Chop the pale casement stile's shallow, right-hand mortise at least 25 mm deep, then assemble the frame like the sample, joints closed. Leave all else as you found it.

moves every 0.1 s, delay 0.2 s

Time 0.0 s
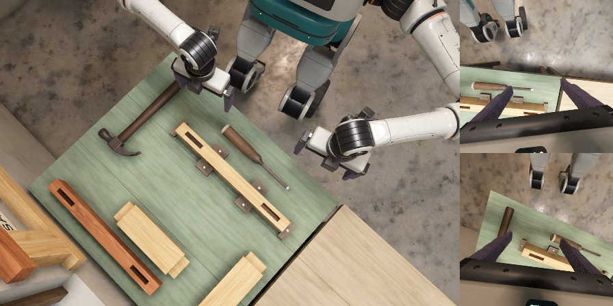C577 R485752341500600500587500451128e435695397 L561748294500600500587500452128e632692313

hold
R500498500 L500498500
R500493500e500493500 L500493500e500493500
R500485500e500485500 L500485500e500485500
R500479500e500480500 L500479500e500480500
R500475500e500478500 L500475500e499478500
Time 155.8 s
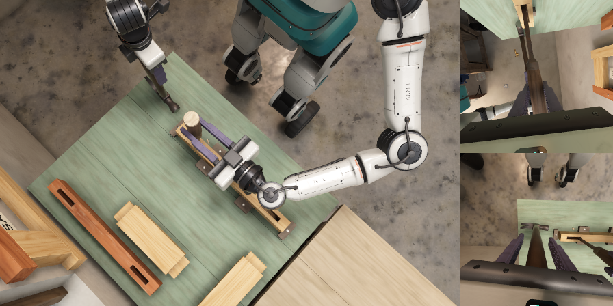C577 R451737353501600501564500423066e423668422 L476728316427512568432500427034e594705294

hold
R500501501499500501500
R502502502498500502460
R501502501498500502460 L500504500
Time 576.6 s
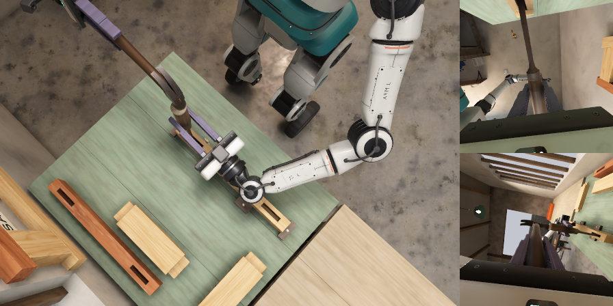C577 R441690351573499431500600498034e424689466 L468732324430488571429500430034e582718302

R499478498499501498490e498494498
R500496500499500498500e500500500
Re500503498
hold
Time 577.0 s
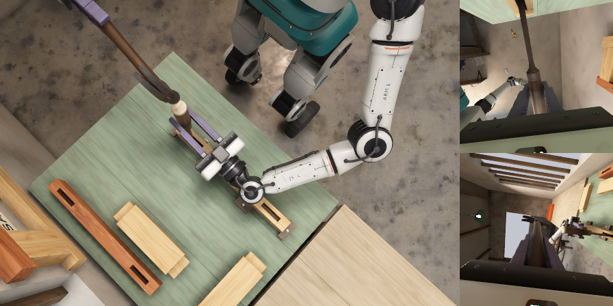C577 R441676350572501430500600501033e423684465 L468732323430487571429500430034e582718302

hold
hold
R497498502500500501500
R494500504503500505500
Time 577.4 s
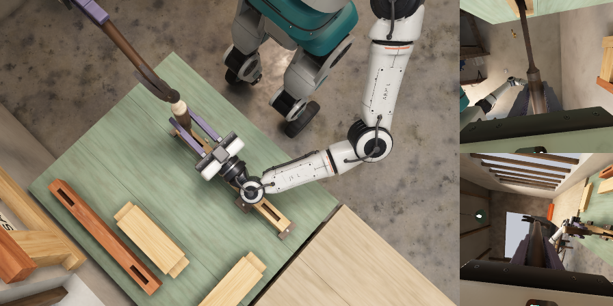C577 R441676350572500431500600501033e423684465 L468732323430487571429499430034e582718302

R490501508508500510500
R488502512512500513500
R484503513514500515500
R483503514514500516500
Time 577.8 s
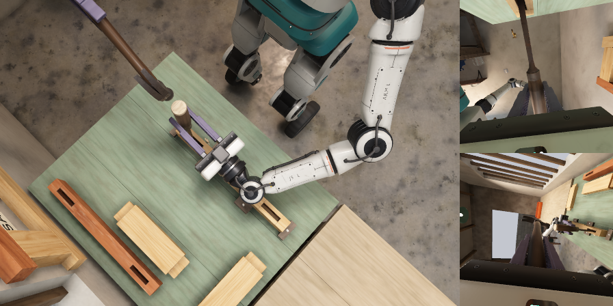C577 R437678354570526433481596518033e422676465 L468732323430487571429499430034e582718302

R484505513514500517500
R486508511514499517500 L501506500
R492519502514497517500
R500531492514496516500
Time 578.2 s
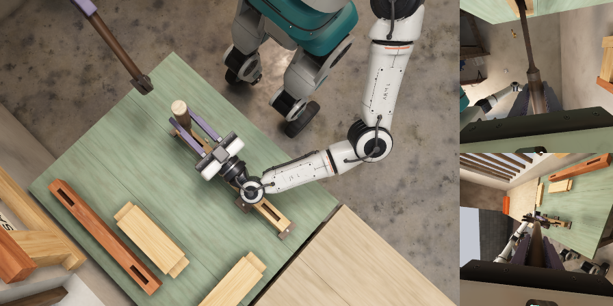C577 R430680360558559444457580541033e421669461 L468732323430487571429499430034e582718302

R509543483515494516500
R514550477515492516500
R515553475515492516500
R515552475515492516500
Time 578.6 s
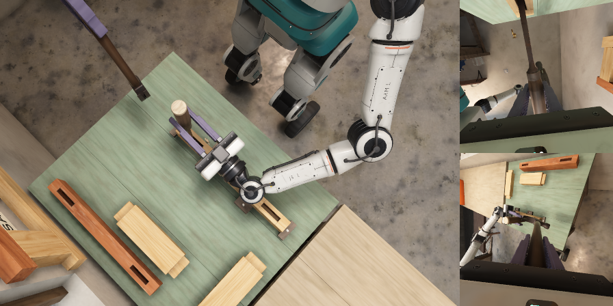C577 R431697355539586468433551555033e419663449 L468732324430487571429499430034e582718302

R514550476514492515500 L501505500
R512548477513493514500
R509543483510495511500
R506536490506497507500
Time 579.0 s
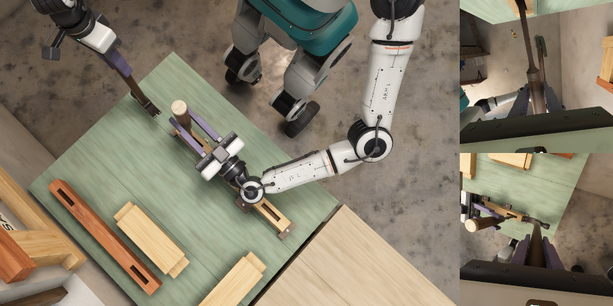C577 R438723343514599498416513553033e424664420 L468732323430487571429499430034e582718302

R502527496502499503500
R500519499
R500510500500500499500
R500505500504500502521
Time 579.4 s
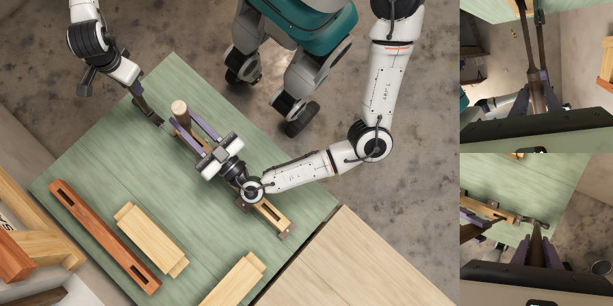C577 R439736341507600503414504551033e427668413 L468732324430487571429499430034e582718302

R500502499
hold
hold
hold
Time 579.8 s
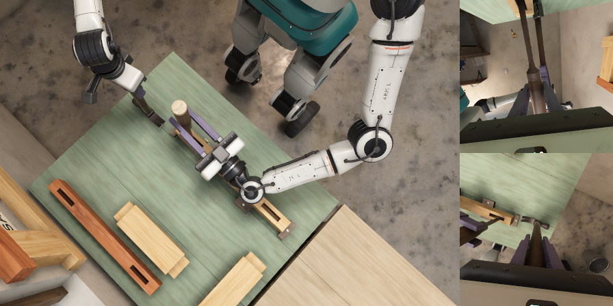C577 R440739340505600507414501551033e428669410 L468732323430487571429499430034e582718302

L501506499
hold
hold
hold
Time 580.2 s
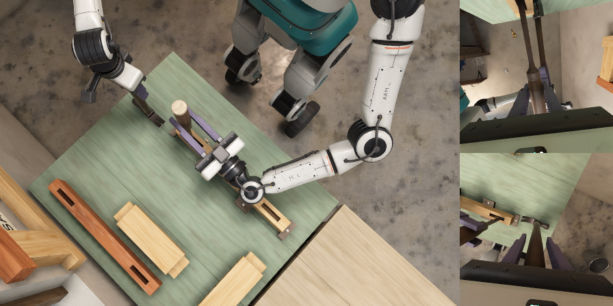C577 R439738340505600507414501551054e428669411 L468732323430487571429499430034e582718302

hold
R500501500
R500502500
R499502500
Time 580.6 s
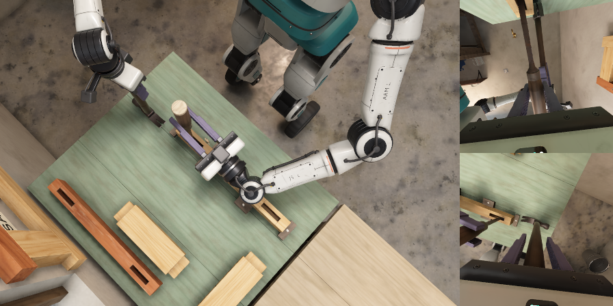C577 R439738341505600507414501551054e428669411 L468732323430487571429499430034e582718302

hold
hold
R500500499499504501500
R499500498498508502500
R498500498498510502500
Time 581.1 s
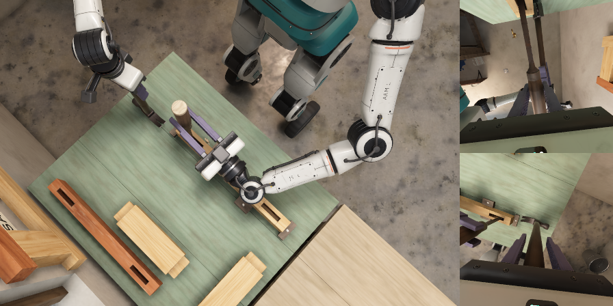C577 R439739341505600507415501552054e428669411 L468732323430487571429499430034e582718302

R499499498498511502500
R499499498498510502500
R499499498498509502500
hold
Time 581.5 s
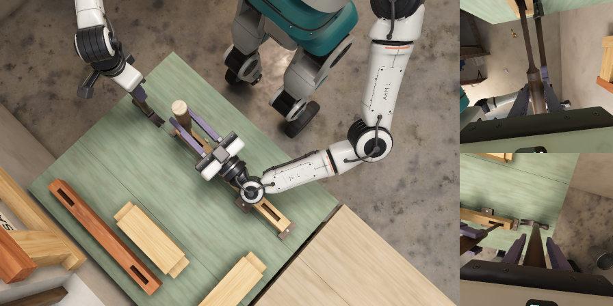C577 R439739340503600503423500563054e427669412 L468732323430487571429499430034e582718302

hold
R500500499500500500500
R500500499500500500460
R500500499500500500460
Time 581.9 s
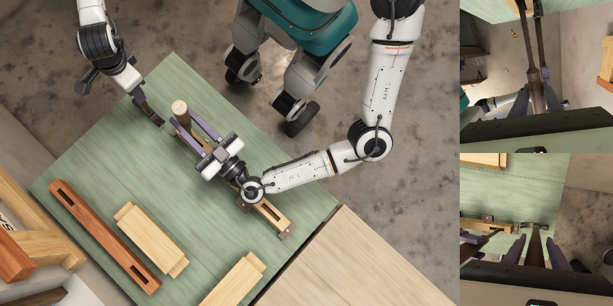C577 R439738340501600501428500569054e427668413 L468732323430487571429499430034e582718302

R500500500500500500460
R500501500500500500460
R499501500500500500490
R499501499500500500490
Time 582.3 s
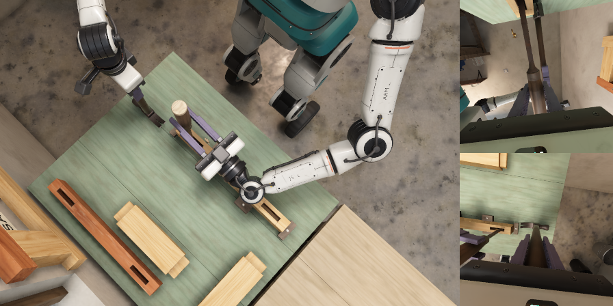C577 R439738339501600501428500570034e427668413 L468732323430487571429499430034e582718302

R499501499500500500490
R500501500
hold
hold
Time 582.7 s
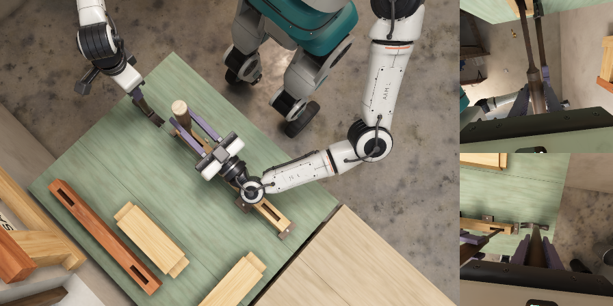C577 R439738339501600501428500570034e427668413 L468732323430487571429499430034e582718302

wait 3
R497495502
R494488505
R490477508e496487511
R488466512499500499500e494484517
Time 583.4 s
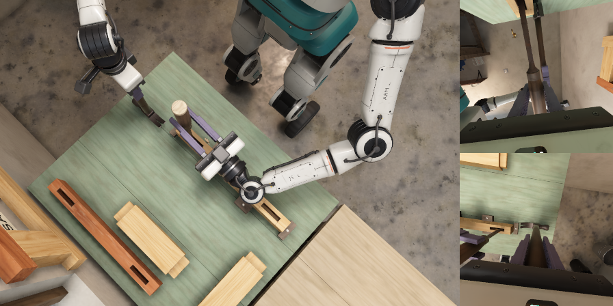C577 R438738340501600501428500570034e426668414 L468732323430487571429500430034e582718302

R487460516496500495500e491486528
R488458518492500491500e489490538
R489456520487500488500e489493546
R491453521484500484500
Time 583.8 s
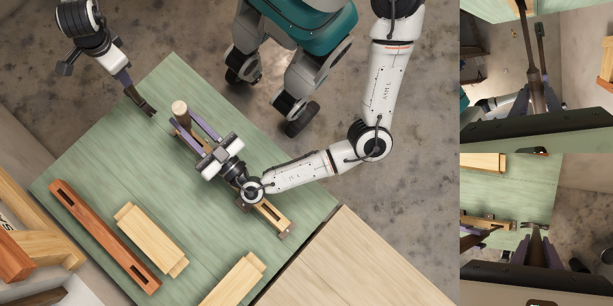C577 R433725345505600498428505569034e423663421 L468732323430487571429499430034e582718302

R493452522482500482500
R493451522482500482500
R493452521482500482500
R494452519482500481500
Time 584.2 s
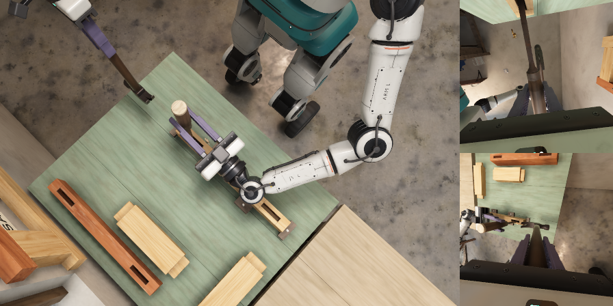C577 R429706355527593475433537564034e419663444 L468732323430487571429500430034e582718302

R498458512482500481500
R502464503481500481500
R507471494481500481500
R511475488481500480500
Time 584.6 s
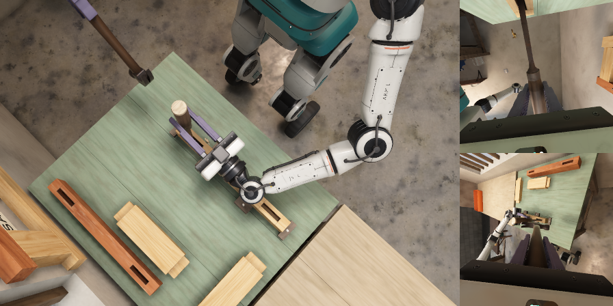C577 R427684363553568450451573547034e420667461 L468732323430487571429499430034e582718302

R514480485481500480500
R515485483482500480500
R517494482483499481500e503521504
R519502481483499482500e503523501
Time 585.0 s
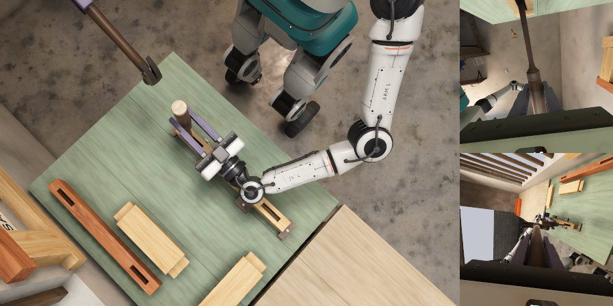C577 R431675359567538436472592526034e421673464 L468732323430487571429500430034e582718302

R516505485487500486500e503521500
R511504490491500490500e502515498
R506501495
hold
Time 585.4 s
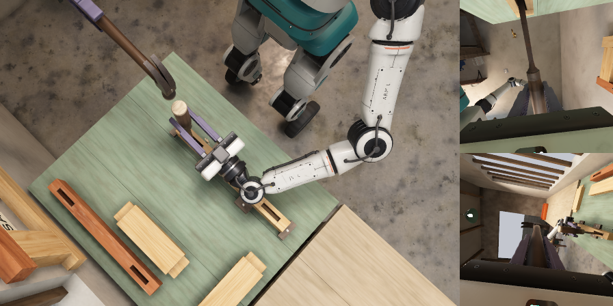C577 R438676351572507431495600504034e422682465 L468732323430487571429500430034e582718302

R500498500497499497500
R500497500496500496500
R500497500496500496500
hold
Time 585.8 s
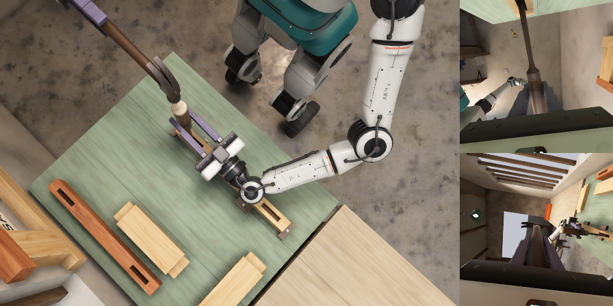C577 R440677350572502431498600501034e422684464 L468732323430487571429499430034e582718302

hold
R501498499497500497500
hold
R508480500489500490500
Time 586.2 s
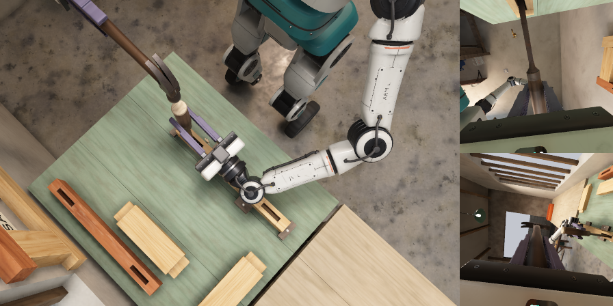C577 R440677350572501431499600500034e423684464 L468732323430487571429500430034e582718302

R520447500475500478500
R519451502475500478500
R506493503491499492500
R492560502511500512500 L500506500
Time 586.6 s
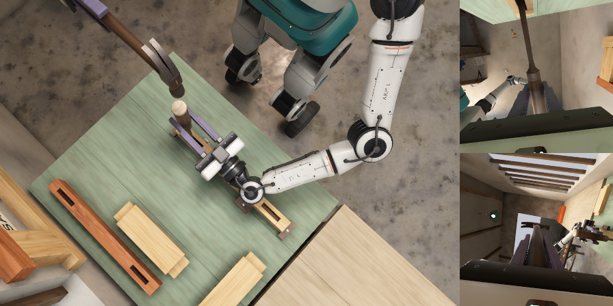C577 R445663350569471434518596477034e425692465 L468732323430487571429499430034e582718302

R482628503526500528500
R483615505523500523500e498493500
R496527503503500502500e499497501
R505483499500501498490e500494506
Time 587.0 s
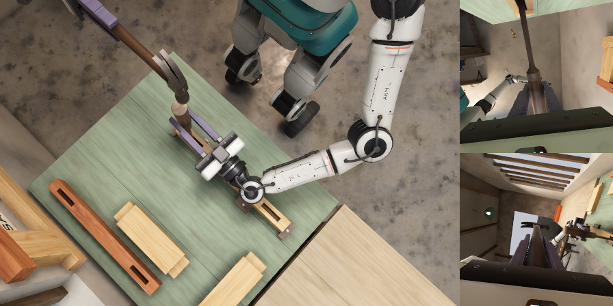C577 R442692351572500431496600497034e424690466 L468732324430488571429499430034e582718302

R509457497497500496490e499492505
R511429496489499489490e499495501
R512405497481499481490e500502497 L501505500
R509424498484500483490e500505495
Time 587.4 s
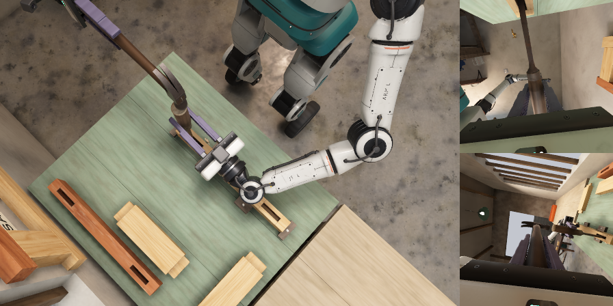C577 R442689351572492431503600492034e425690466 L468732323430487571429500430034e582718302

R502482500496499495500e501503500
R491559501511500511500e501499504
R481629503525500527500e500497502 L500506499
R483616505523501523500e500501500
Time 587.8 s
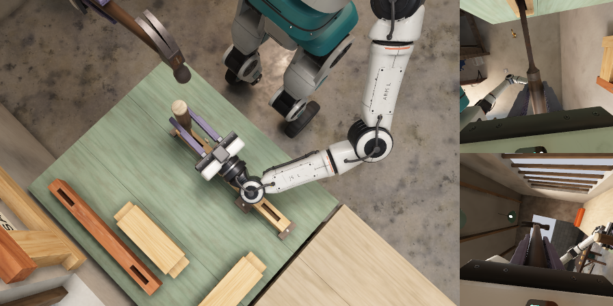C577 R446664350569470434519595476034e424690465 L468732324430487571429499430034e582718302

R495528503504500503500e501504500
R502476498503500498490e498491502
R500435493504500498490e494476500
R498429494502500498490e494477497
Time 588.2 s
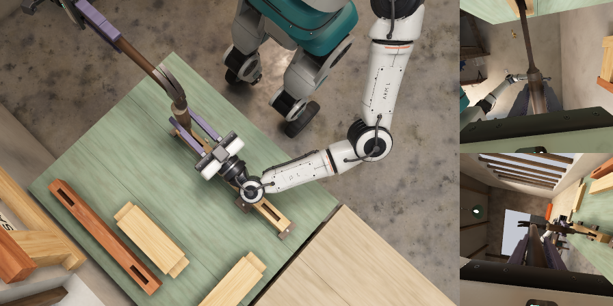C577 R441697352573496431499600494036e425691465 L468732324430488571429499430034e582718302

R499461498500500499490e497489497
R499490499499500498490e499499498 L500505500
Re500501500
Re501503501 L501506499
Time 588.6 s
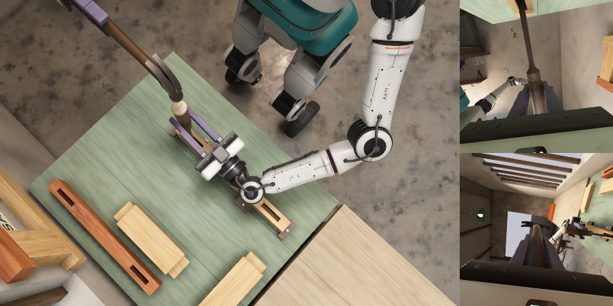C577 R441676350573500431500600500034e422683465 L468732323430487571429500430034e582718302

Re501504500
Re501505500
hold
hold
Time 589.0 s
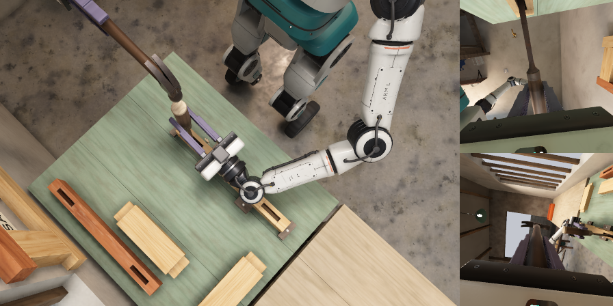C577 R440676350572500431500600500034e422683465 L468732323430487571429500430034e582718302

hold
hold
L501506500
R500496499
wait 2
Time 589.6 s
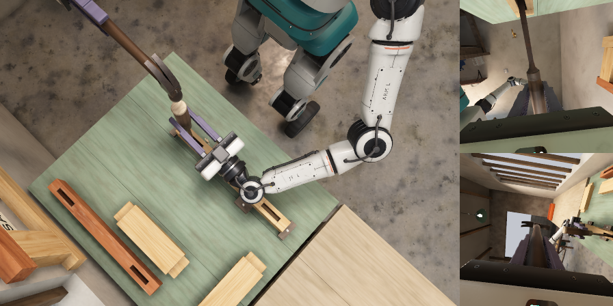C577 R440676350573500431500600500034e422683464 L468732324430487571429499430034e582718302

hold
R512465500482501485500
R521441502469501474500
R512470504480500483500
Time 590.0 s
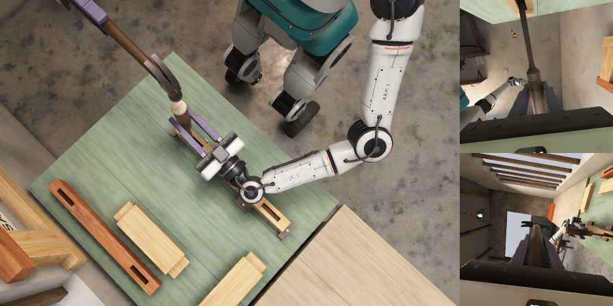C577 R443670349571488431508599490034e423686465 L468732323430487571429500430034e582718302

R498526502502500502500
R486595502520500521500
R481635505527500529500
R489578504515500514500
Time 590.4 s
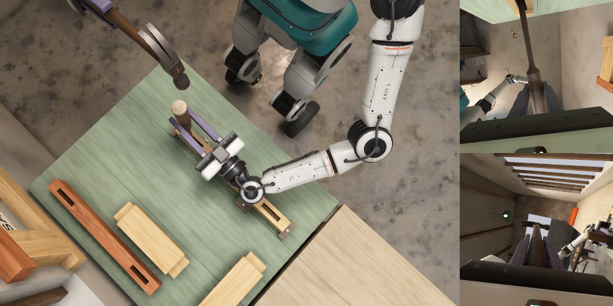C577 R443681351572488431505599488034e424690466 L468732324430487571429499430034e582718302

R501500500500501497490
R507465497497501494490
R509445496493500492490
R511414497484500484490 L501505500
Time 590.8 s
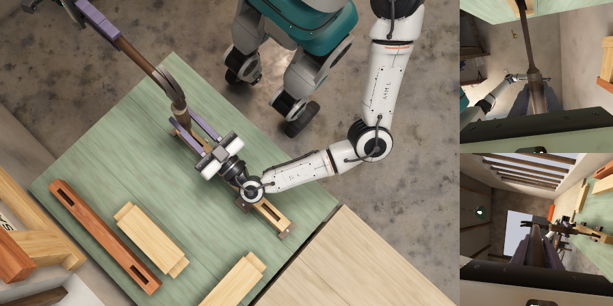C577 R441695352572495431501600494034e425692466 L468732324430487571429499430034e582718302

R512407498480500479490e499499496
R505451500488500488500e499498497
R497518501502499503500e500499501
R486597501520500520500e500498503 L500506499
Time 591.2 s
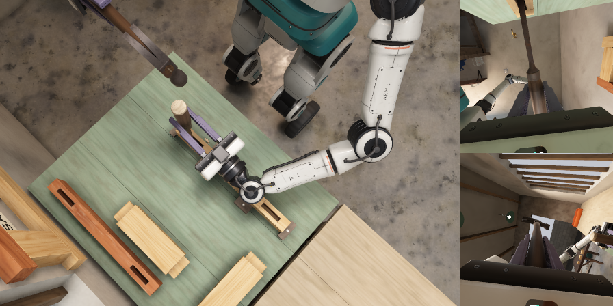C577 R446661351568466435522594473033e425691466 L468732324430487571429499430034e582718302

R480636504527501528500e500499501
R489579504e500501500
R500498500501500499490e500499501
R502450495502500497490e496484501
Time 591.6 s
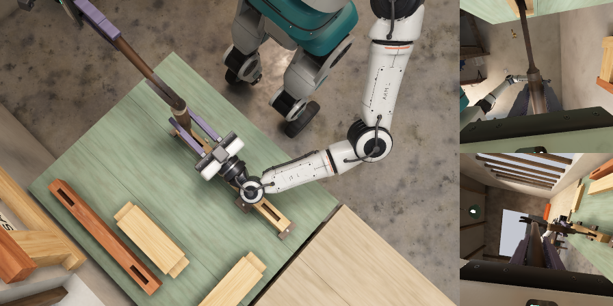C577 R440698352572499431497600495039e424691466 L468732324430488571429500430034e582718302

R499427493504500497490e493475497
R499440496501500498490e495482496
R499478499500500498490e499495499 L501505500
Re500501499
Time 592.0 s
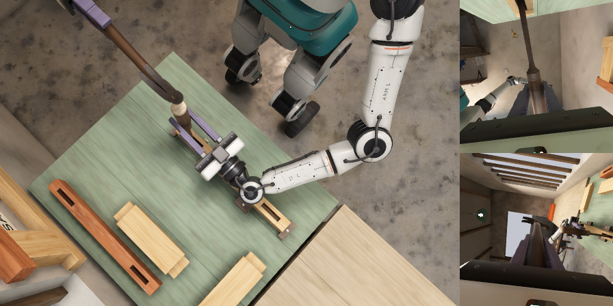C577 R441677350572498431501600498033e423685465 L468732323430487571429499430034e582718302

L501506500
R500497499496500497500
R500497499
hold
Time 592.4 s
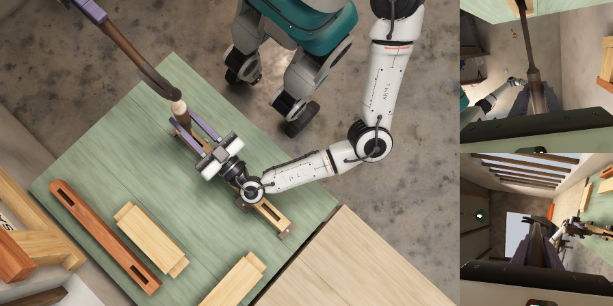C577 R440675350572500431500600500033e422683465 L468732324430487571429499430034e582718302

hold
L501505500
hold
R500498500498500498500
R498499502500500501500
R495500504504500505500
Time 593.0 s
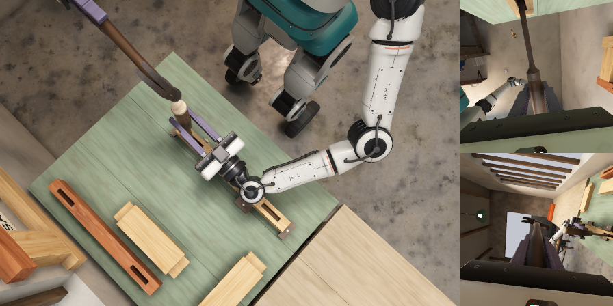C577 R440675350572500431500600500033e422683465 L468732324430487571429499430034e582718302

R491501508508500509500
R488503512512500513500
R485504514514501515500
R484504514515500516500
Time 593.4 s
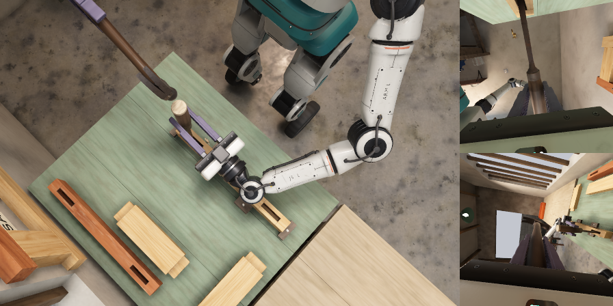C577 R438677352572516432488599511033e422679465 L468732324430487571429499430034e582718302

R484505513515500516500
R487508510514499516500
R493518502514498516500
R501530494514496517500
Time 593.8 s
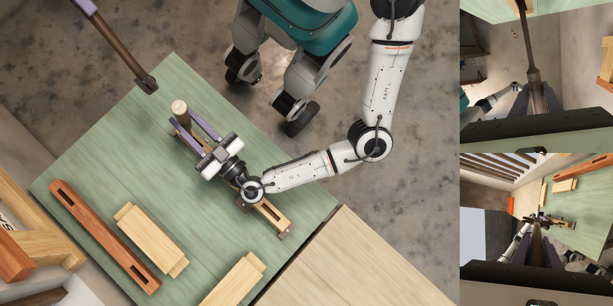C577 R431680359560555443460583538033e421668461 L468732324430487571429499430034e582718302

R508542484514494517500 L501506499
R513549477514492516500
R515552474514492515500
R515552475514493516500 L501505500
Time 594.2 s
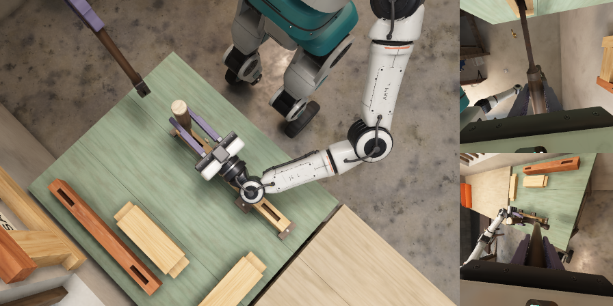C577 R430693357541583463436555554033e419663450 L468732324430487571429499430034e582718302

R514551476514493516500
R513548478513493515500
R510543483510495511500
R506537489506497507500
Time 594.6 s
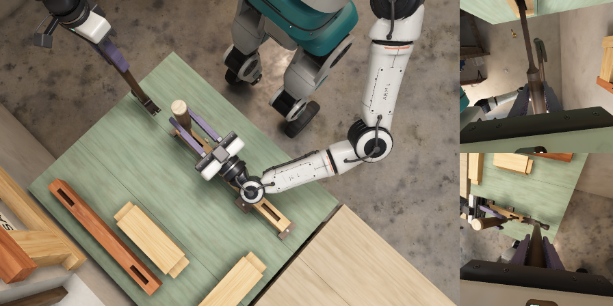C577 R436717346519598490419521555033e422663427 L468732324430487571429499430034e582718302

R502528495
R500520499501500500500
R499510500
R501506500503499503521
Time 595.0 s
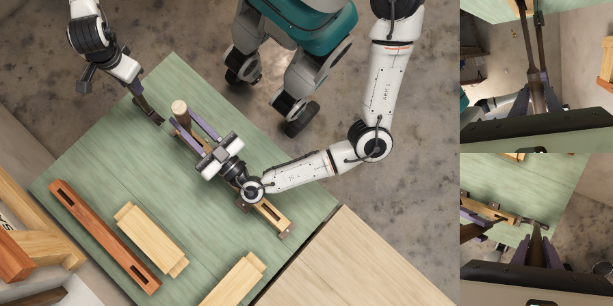C577 R440735341507600501415505552033e426667414 L468732324430487571429499430034e582718302

R501502500
R499501501501500501500
hold
hold
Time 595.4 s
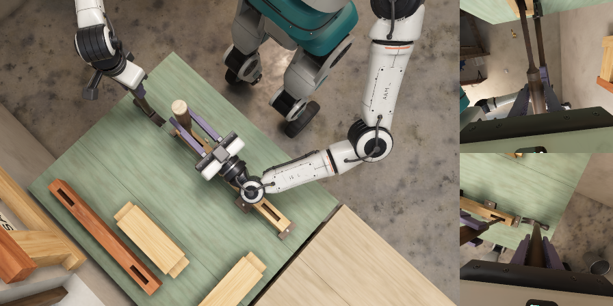C577 R440738340504600504414501552043e427668412 L468732323430487571429499430034e582718302

hold
hold
hold
L500506499
